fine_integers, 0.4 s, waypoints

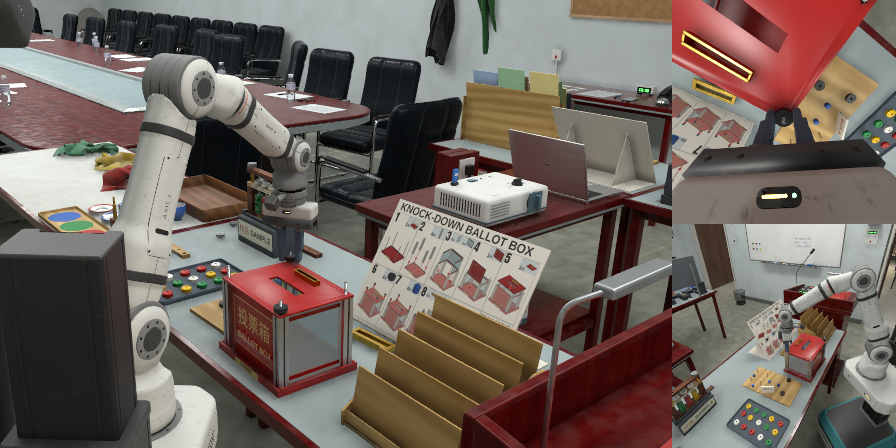R 490 -229 183, 0 0 -100, 27 96 0, 25. Base. Camera -964 -350 755, 95 1 -32, 2 -100 2
48965,-22943,18271,4223,31128,14,2468,0,0,0

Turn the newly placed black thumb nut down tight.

48971,-22942,18261,-2093,31345,15,3968,12,-4,-1
